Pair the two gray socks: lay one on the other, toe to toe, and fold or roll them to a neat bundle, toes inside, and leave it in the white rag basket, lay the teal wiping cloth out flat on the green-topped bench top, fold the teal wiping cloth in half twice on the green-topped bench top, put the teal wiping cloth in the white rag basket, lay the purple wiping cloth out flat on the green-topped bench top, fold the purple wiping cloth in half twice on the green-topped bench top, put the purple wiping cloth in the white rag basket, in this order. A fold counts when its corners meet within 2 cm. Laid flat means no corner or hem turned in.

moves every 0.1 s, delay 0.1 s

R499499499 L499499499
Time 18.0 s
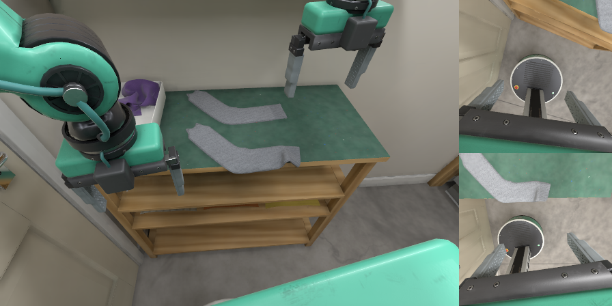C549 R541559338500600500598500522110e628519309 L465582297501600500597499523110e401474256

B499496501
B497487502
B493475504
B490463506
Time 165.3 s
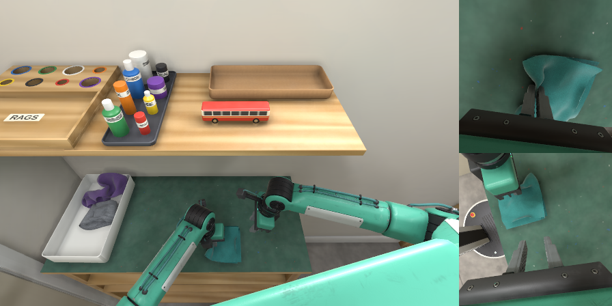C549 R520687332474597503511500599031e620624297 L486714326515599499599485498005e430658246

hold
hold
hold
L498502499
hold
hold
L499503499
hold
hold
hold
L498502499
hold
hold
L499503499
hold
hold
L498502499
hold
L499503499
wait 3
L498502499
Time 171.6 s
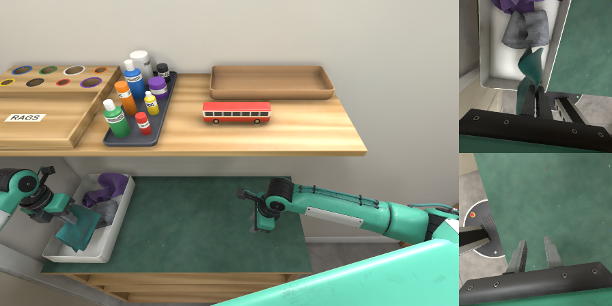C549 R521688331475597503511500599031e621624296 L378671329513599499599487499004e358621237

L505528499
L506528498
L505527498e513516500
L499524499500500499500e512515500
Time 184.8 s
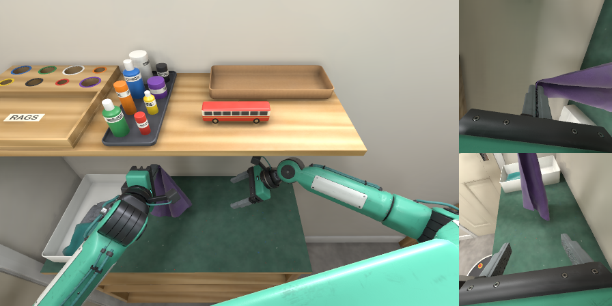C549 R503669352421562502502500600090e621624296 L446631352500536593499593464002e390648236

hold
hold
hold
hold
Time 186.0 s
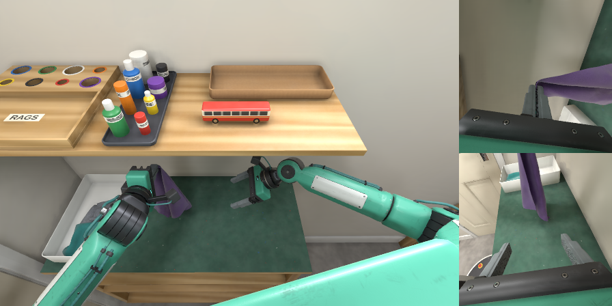C549 R503669352421562502502500600090e621624296 L446631352500536593499593464002e390648236

hold
hold
hold
hold
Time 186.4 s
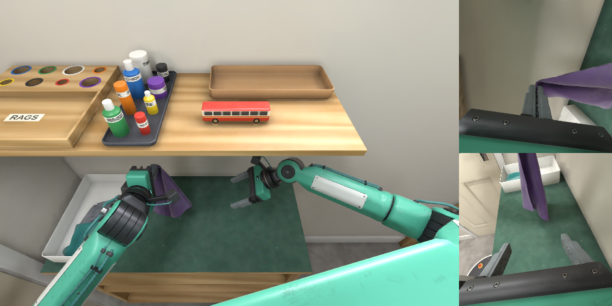C549 R503669352421562502502500600090e621624296 L446631352500536593499593464002e390648236

hold
hold
hold
hold
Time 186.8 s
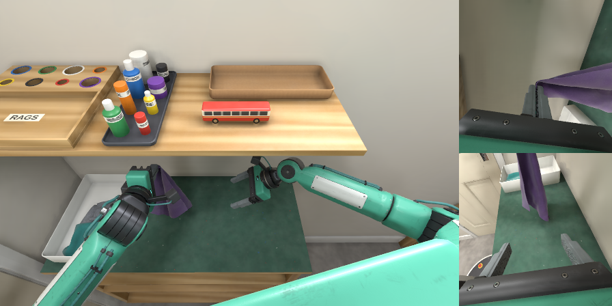C549 R503669352421562502502500600090e621624296 L446631352500536593499593464002e390648236

hold
hold
hold
hold
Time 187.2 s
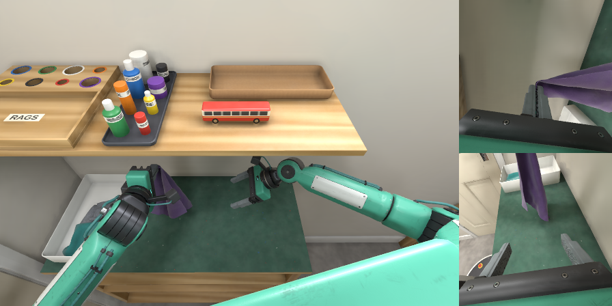C549 R503669352421562502502500600090e621624296 L446631352500536593499593464002e390648236

hold
hold
hold
hold
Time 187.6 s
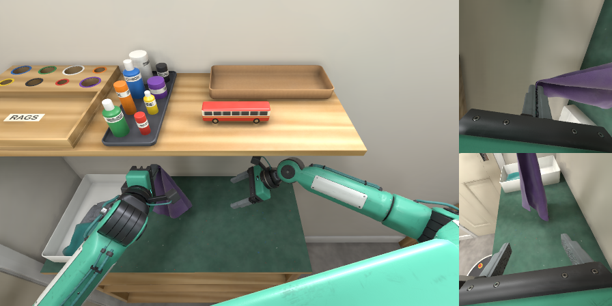C549 R503669352421562502502500600090e621624296 L446631352500536593499593464002e390648236

hold
hold
hold
hold
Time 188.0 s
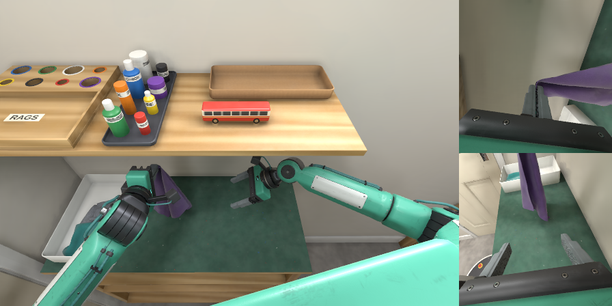C549 R503669352421562502502500600090e621624296 L446631352500536593499593464002e390648236

hold
hold
hold
hold
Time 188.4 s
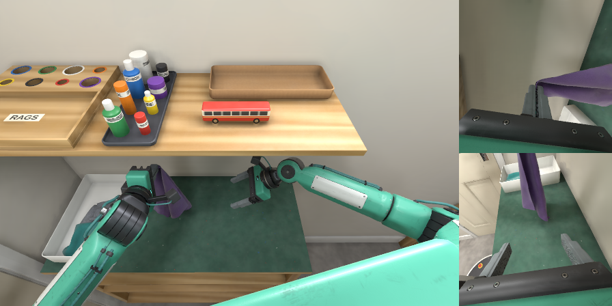C549 R503669352421562502502500600090e621624296 L446631352500536593499593464002e390648236

hold
hold
hold
hold
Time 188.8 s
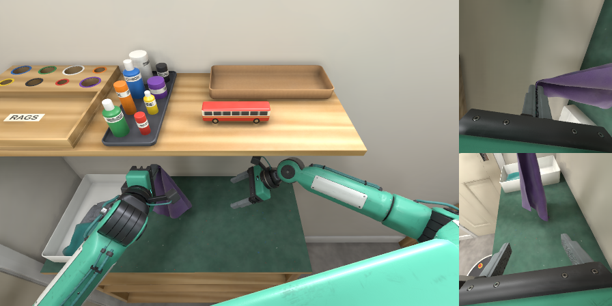C549 R503669352421562502502500600090e621624296 L446631352500536593499593464002e390648236

hold
R493500502500495500497
R485500505500489501482
R474501509500482501500
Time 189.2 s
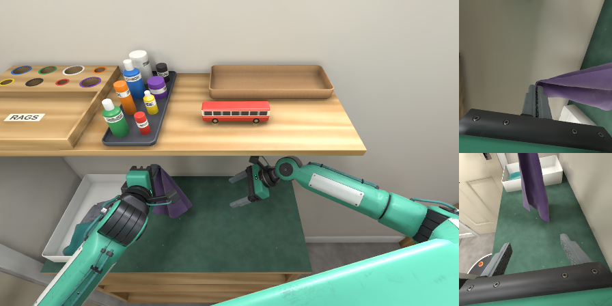C549 R501669353421561498497500600077e619625298 L446631353500536593499593464002e389648236

R466502513500475501486
R460501514499471501500
R458502513500471501493
R461505506500476501500 L500499498
